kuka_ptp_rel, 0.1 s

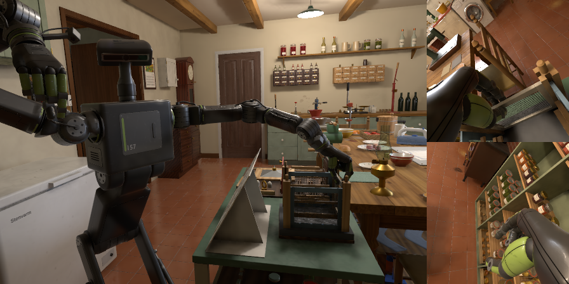R joints 10 116 25 110 111 -79 30, 376 -358 487, 0 0 -100, 100 0 0, 22, tips 15 21 124, 15 72 125, 6 43 74, -10 40 66, -21 39 60. L joints 93 58 -105 71 61 -54 62, 617 483 179, 5 2 -100, -82 -56 -5, 2, tips 14 -37 124, 23 -53 126, 6 -55 125, -10 -43 56, -22 -42 51. Torso joints 441. Base. Camera 990 -547 514, -69 70 -17, 72 69 -4

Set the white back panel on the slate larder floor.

L: GRIP(6.3)
L: SET_thumb({thumb_x -0.6, thumb_y 2.6, thumb_z 0.0})
L: SET_index({index_x 0.0, index_y -2.6, index_z 0.0})
L: SET_middle({middle_x 0.0, middle_y -3.0, middle_z 0.0})
